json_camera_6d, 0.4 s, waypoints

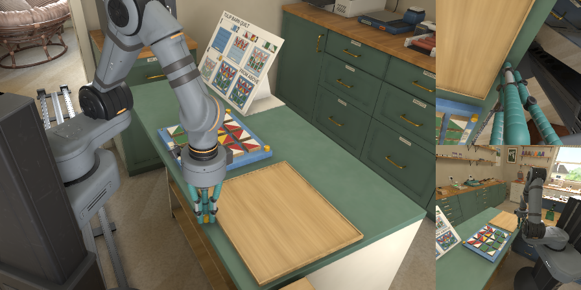R -30 176 873, 1 81 58, 9 58 -81, 17. Base. Camera 671, 0 -81 -58
{"arm": {"position": [-0.030, 0.176, 0.873], "rotation": [0.996, -0.061, 0.071, 0.094, 0.580, -0.809], "gripper": 0.017}, "base": [0.000, 0.000, 0.000]}

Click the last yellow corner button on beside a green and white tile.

{"arm": {"position": [-0.031, 0.147, 0.853], "rotation": [0.996, -0.060, 0.071, 0.093, 0.580, -0.810], "gripper": 0.010}, "base": [0.000, 0.000, 0.000]}
